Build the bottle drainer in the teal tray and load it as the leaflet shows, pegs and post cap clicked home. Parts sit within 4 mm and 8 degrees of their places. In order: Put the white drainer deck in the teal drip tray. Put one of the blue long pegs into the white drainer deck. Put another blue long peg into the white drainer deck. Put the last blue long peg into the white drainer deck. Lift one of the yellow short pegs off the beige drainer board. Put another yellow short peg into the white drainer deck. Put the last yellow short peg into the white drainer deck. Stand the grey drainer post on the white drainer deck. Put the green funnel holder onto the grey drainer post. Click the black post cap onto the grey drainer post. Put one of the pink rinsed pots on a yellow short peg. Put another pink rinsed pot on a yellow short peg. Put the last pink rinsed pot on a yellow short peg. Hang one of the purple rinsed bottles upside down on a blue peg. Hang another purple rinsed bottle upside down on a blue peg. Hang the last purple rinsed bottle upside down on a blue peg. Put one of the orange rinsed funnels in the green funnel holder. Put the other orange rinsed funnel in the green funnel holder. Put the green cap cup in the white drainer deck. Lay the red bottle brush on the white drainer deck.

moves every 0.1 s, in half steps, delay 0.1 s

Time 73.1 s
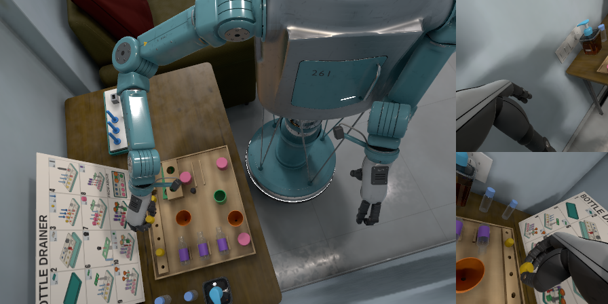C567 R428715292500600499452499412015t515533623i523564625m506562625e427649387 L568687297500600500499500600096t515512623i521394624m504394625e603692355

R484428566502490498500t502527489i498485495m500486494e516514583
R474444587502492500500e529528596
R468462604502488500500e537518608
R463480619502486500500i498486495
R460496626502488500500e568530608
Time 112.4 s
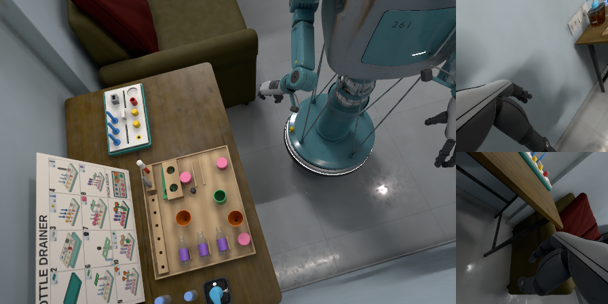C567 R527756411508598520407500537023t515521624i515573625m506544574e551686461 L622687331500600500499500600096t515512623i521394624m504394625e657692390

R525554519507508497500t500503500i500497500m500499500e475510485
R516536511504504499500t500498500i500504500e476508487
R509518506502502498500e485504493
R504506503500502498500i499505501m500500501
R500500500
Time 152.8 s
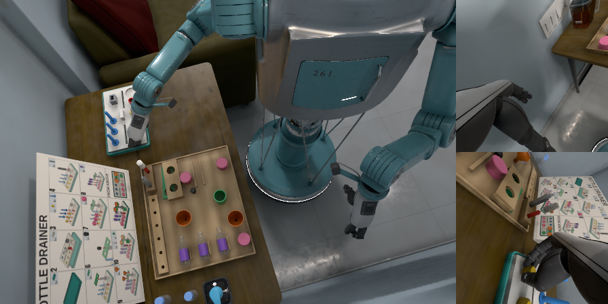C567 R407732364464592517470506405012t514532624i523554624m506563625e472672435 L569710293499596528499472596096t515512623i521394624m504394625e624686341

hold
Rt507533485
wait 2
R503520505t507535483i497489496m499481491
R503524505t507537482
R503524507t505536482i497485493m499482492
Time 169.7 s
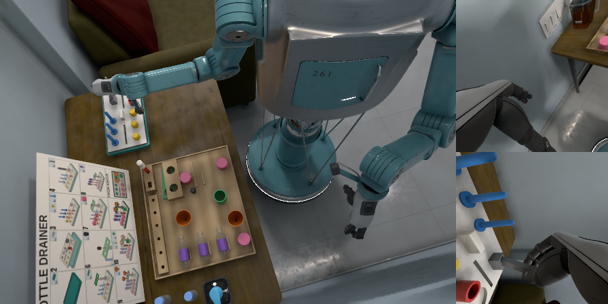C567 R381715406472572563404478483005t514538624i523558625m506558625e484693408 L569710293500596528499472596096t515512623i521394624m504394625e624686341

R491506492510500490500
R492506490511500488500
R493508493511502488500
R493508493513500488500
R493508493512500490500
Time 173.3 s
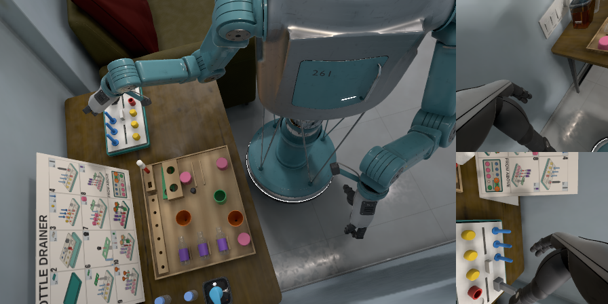C567 R396698373473583549424513436092t515494624i524601625m506600625e472692403 L569710293500596528499472596096t515512623i521394624m504394625e624686342

R565512393479460475500
R565514391480460478500
R565514391480460478500
R565514393481460476500
R563516395479458475500
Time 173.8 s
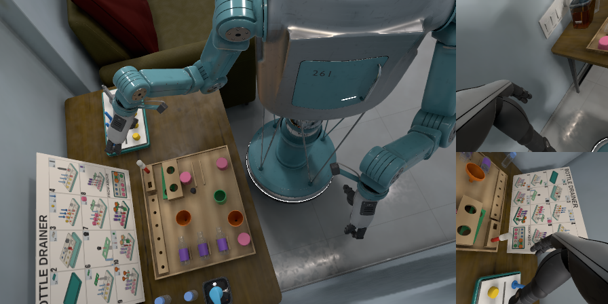C567 R414701344478594524456513411092t515493624i524601626m506601625e473694394 L569710293500596528499472596096t515512623i521394624m504394625e624686341

R557520402475452472500
R551526411474448470500
R548538416477452473500e503504464
R545554419481460476500e512506464
R538572432484466480500e515506475
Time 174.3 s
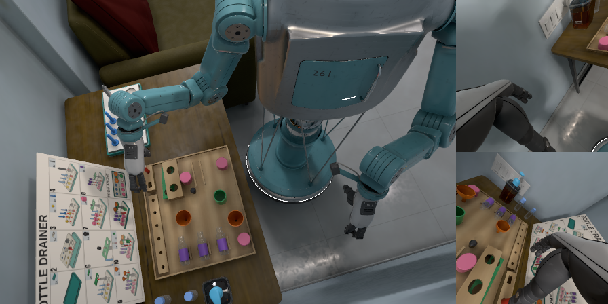C567 R428710319497600499499499400092t515494624i524601626m506601625e474695385 L569710293500596528499472596096t515512623i521394624m504394625e624686341

R529584449485470483500e513506484
R516578471486476487500
R507560487490482490500
R501532496
R500510500498498498500
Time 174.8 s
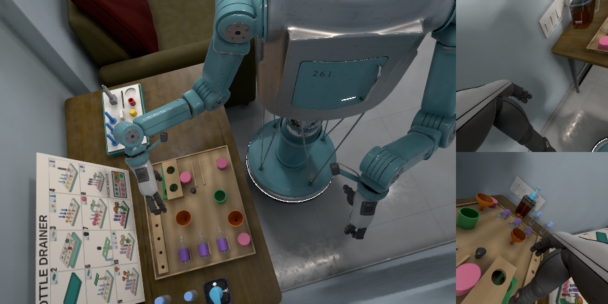C567 R433727311509599490518488402092t515494624i524601626m506601625e475696382 L569710293500596528499472596096t515512623i521394624m504394625e624686341

hold
hold
R498516500500500502500
R496530499
R498530500
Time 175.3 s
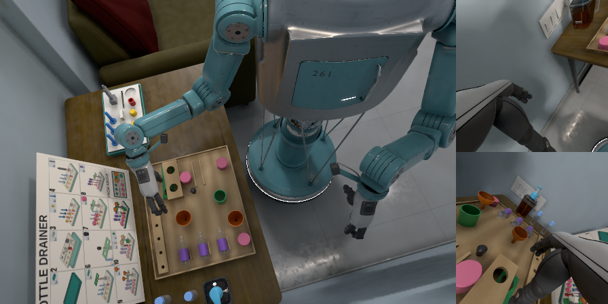C567 R433730311509599489518488402092t515494624i524601626m506601625e475696382 L569710293500596528499472596096t515512623i521394624m504394625e624686341

R500522500
R500518500
R500516500
R500510500
hold
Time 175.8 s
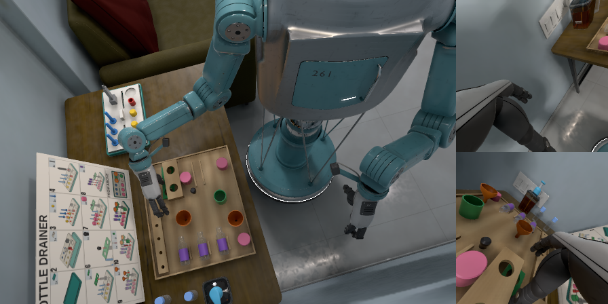C567 R433735310509599489518488402092t515493624i524601626m506601625e476696382 L569710293500596528499472596096t515512623i521394624m504394625e624686341

hold
R502502500498500508500
R502502500497500516500e512502519
R500502500497500516500
R498502502497500514500e503500523
R496502499498500512500
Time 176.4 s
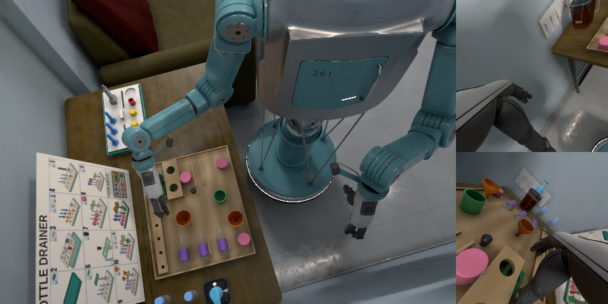C567 R432735310499599488519488403093t516493624i524601626m506601625e478696386 L569710293500596528499472596096t515512623i521394624m504394625e624686342

R494502499496500511500e494498521
R492502498496500509500
R492502498498498510500e490496518
R492502498498498508500
R494502499497500505500
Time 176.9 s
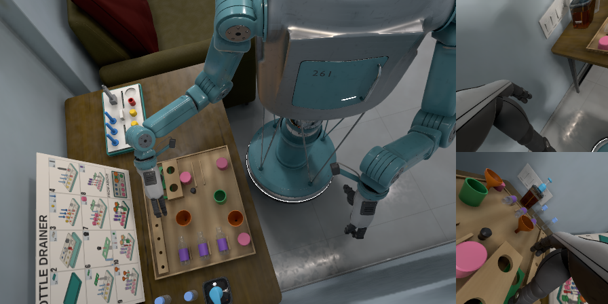C567 R430735310490599487521489403093t515493624i524601626m506601625e476696390 L569710293500596528499472596096t515512623i521394624m504394625e624686341

R494502499497500504500
R496502499497500504500
hold
hold
hold
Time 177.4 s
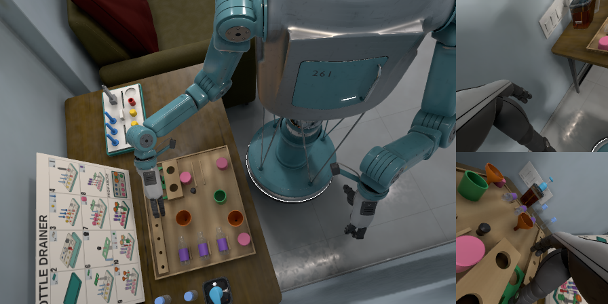C567 R429735310487598485521488403093t515492624i524601626m506601625e476696391 L569710293500596528499472596096t515512623i521394624m504394625e624686341

R503496505505500495500
R505488513510500490500
R505490526513500486500
R504498538515500487500
R501506537515502489500
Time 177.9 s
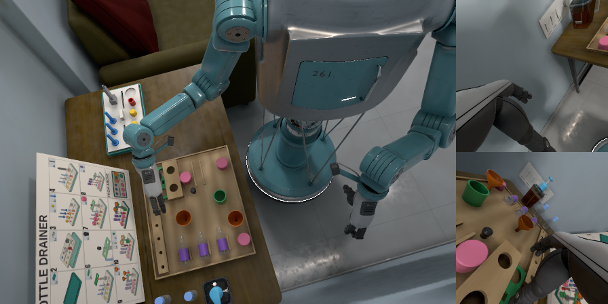C567 R431733314494600493520494402093t515493624i524601626m506601625e473694392 L569710293500596528499472596096t515512623i521394624m504394625e624686341

R498508528512502490500
R497504516
hold
R500500500
hold
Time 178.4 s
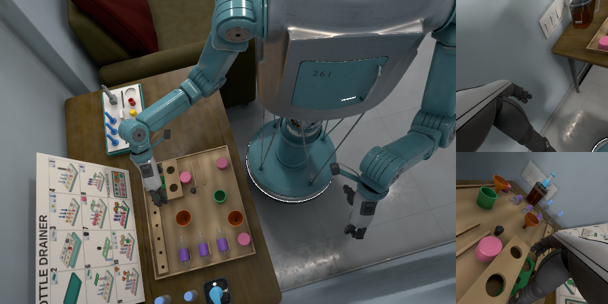C567 R431734319499600500519500402093t515493624i524601626m506601625e472694393 L569710293500596528499472596096t515512623i521394624m504394625e624686341

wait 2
R500508500
R500516500
R502518500
R502514500
R500510500
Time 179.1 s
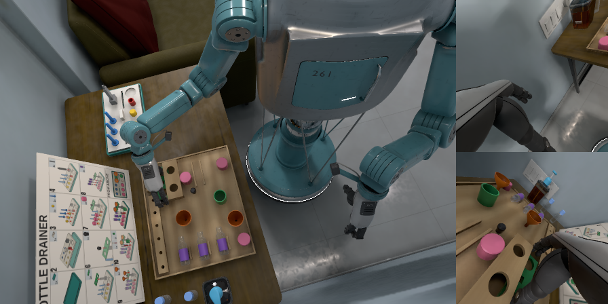C567 R431738319499600500519500402093t515493624i524601625m506601625e472694393 L569710293500596528499472596096t515512623i521394624m504394625e624686341

hold
hold
R500502500500500498500
R500504502498500498500
hold
Ri501499500m501500501
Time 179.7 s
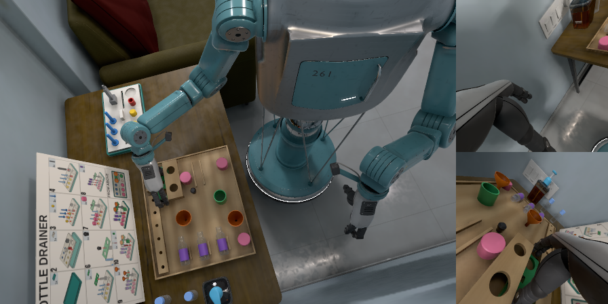C567 R431738319500600498519498402093t515493624i523601625m506601625e473694393 L569710293500596528499472596096t515512623i521394624m504394625e624686341

R500502500
hold
R500504500500498500500t500503500i500497500m500497500
Rt500505500i500495500m500496500
Rt500505500m500496500
Rt500506500i500495500m500495500
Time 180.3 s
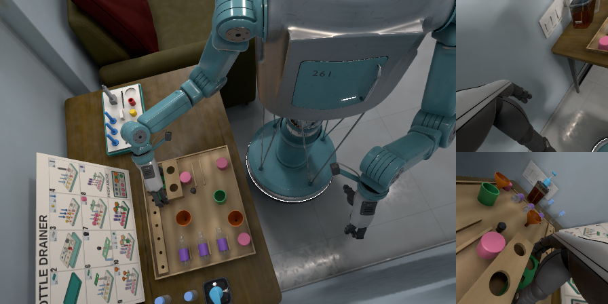C567 R431738319500600498519498402087t515495624i524596625m507599625e472694393 L569710293500596528499472596096t515512623i521394624m504394625e624686341

Rt500507500i500495500m500495500
Rt500507500i500495500m500495500
Rt500508501i500495500m500495500
R502504500500500500500t500508501i500495500m500495500
Rt500503500i501500500m500495500
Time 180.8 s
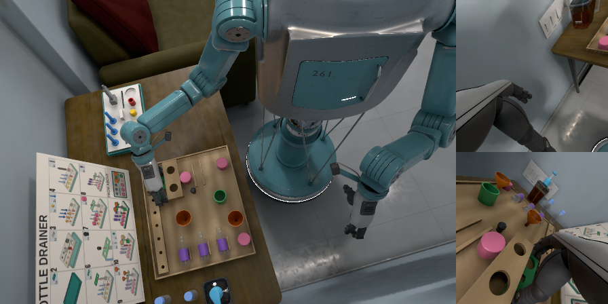C567 R431738319500600498519498402078t515499624i523591625m507593625e472694393 L569710293500596528499472596096t515512623i521394624m504394625e624686341

Rm500495500
Rm500495500
Rt500504501i500498500m500499500
Rt500509501i500496500m500498500
Rt501513501i500494500m500496500
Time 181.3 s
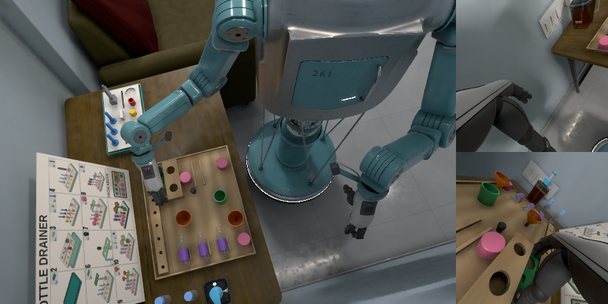C567 R431738319500600498519498402076t515500624i524591625m507591625e472694393 L569710293500596528499472596096t515512623i521394624m504394625e624686341

Rt501514501i500494501m500495500
Rt501514501
Ri500494501m500495500
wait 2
R502500500
R502498500500500500500
R502496500
R502492500
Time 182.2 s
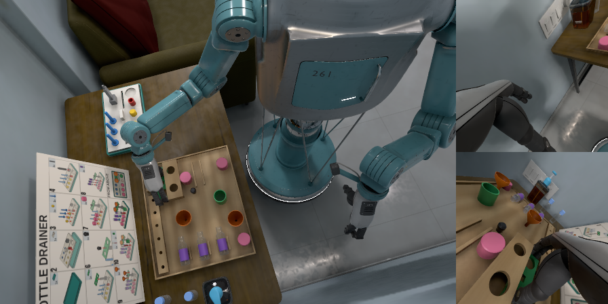C567 R431738319500600499519499402075t515501624i523591626m507591625e473694393 L569710293500596528499472596096t515512623i521394624m504394625e624686341

R502492500500500502500
R502492500499500504500
R502494500498500508500
R502496500498500512500
R504496501497500516500
